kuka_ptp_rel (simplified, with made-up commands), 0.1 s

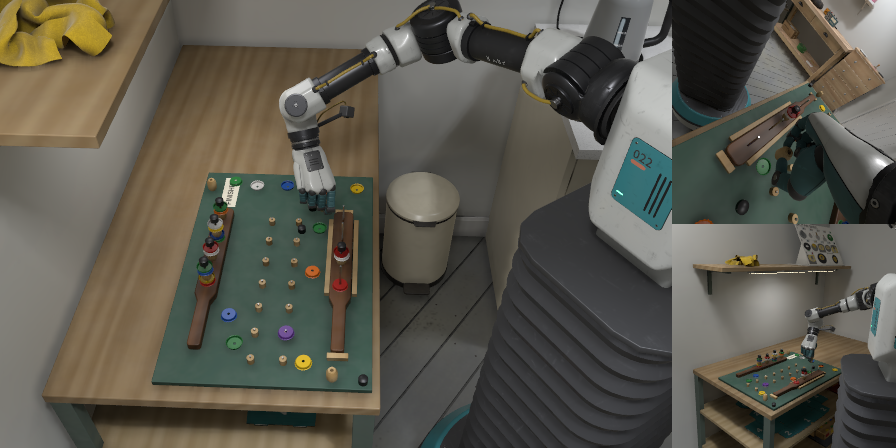R joints -22 79 78 123 -71 -105, 261 -542 87, 0 -1 -100, 20 98 -1, 7, tips 18 31 106, 18 62 108, 7 44 66, -10 41 59, -21 41 53. Torso joints 441. Base. Camera 769 324 1048, -37 -60 -71, -85 53 0

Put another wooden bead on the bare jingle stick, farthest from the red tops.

PTP_REL {A1 -1.37, A2 1.25, A3 1.32, A4 0.23, A5 -0.59, A6 -2.39}
GRIP(4.2)
